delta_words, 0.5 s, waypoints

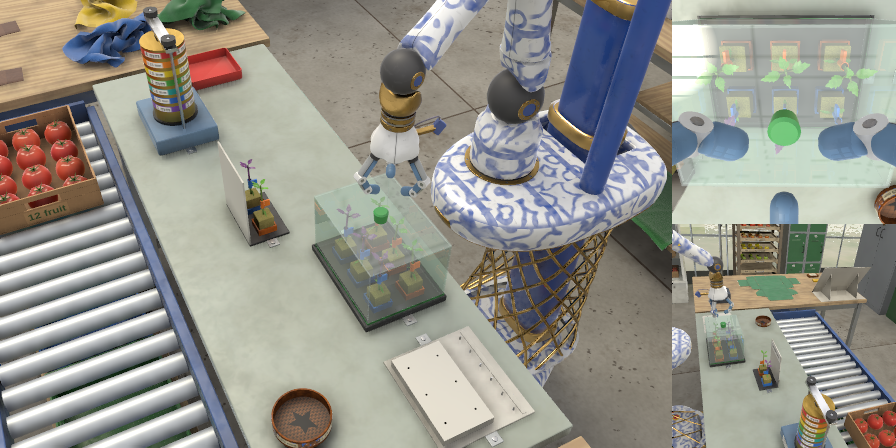R 102 869 987, -3 100 0, -7 0 -100, 46, tips 0 -31 132, 27 15 132, -27 16 132. Base. Camera 1105, 0 70 72, 100 0 0

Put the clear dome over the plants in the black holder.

R right 18 up 13 away 9 tipaway 0 open 1t500500500i500500500m499500500 B500500500
